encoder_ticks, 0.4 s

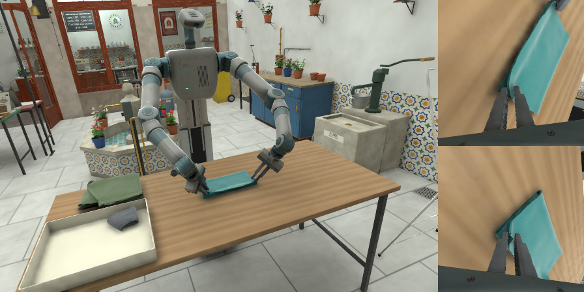R joints 62 16 -86 38 -72 83 -32, 632 -131 41, -42 39 -82, -60 56 57, 13. L joints 62 21 -87 45 110 -80 -27, 625 144 41, -40 -42 -82, -56 -60 58, 13. Torso joints 855. Base. Camera 1693 -371 728, -88 27 -39, 32 94 -7
2756,2232,1068,2484,1229,2993,1686,13,2753,2282,1054,2555,3301,1139,1739,13,855,0,0,2048

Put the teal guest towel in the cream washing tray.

2761,2247,1059,2521,1213,2972,1710,13,2758,2297,1046,2592,3282,1163,1765,13,855,0,0,2048
